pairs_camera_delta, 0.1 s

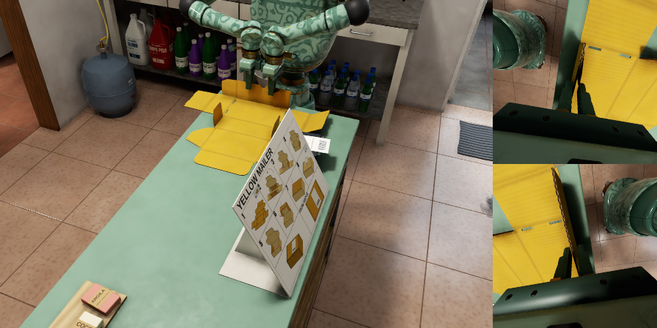R 13 -310 1719, -3 79 61, 36 -56 74, 13. L 98 -282 1691, -3 79 61, -37 56 -74, 11. Base. Camera 950, 1 -76 -65

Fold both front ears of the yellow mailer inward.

R: position x=+1 y=+0 z=+0 grip=+8 | L: position x=-1 y=+0 z=+0 rotation rx=+0.2 ry=-0.1 rz=+0.1 grip=-11 | base forward=+0 left=+0 turn_left=+0.0
